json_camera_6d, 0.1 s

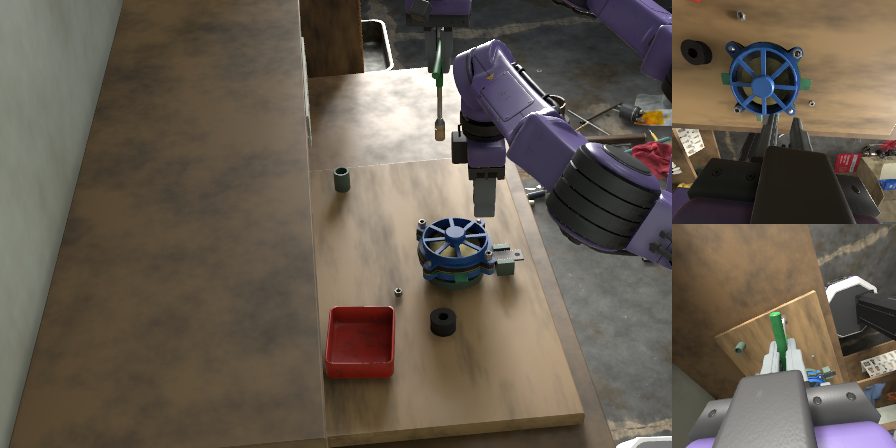R 162 -253 1540, 7 78 62, 98 6 -19, 11. L 213 -31 1412, 7 78 62, 7 -62 78, 21. Base. Camera 982, -7 -78 -62
{"right": {"position": [0.162, -0.253, 1.540], "rotation": [0.185, -0.619, 0.763, 0.980, 0.057, -0.190], "gripper": 0.011}, "left": {"position": [0.213, -0.031, 1.412], "rotation": [-0.995, 0.016, 0.098, 0.067, -0.620, 0.781], "gripper": 0.021}, "base": [0.000, 0.000, 0.000]}

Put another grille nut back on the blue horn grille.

{"right": {"position": [0.162, -0.253, 1.539], "rotation": [0.184, -0.619, 0.764, 0.980, 0.058, -0.190], "gripper": 0.000}, "left": {"position": [0.213, -0.039, 1.427], "rotation": [-0.988, 0.142, -0.057, -0.133, -0.611, 0.780], "gripper": 0.021}, "base": [0.000, 0.000, 0.000]}
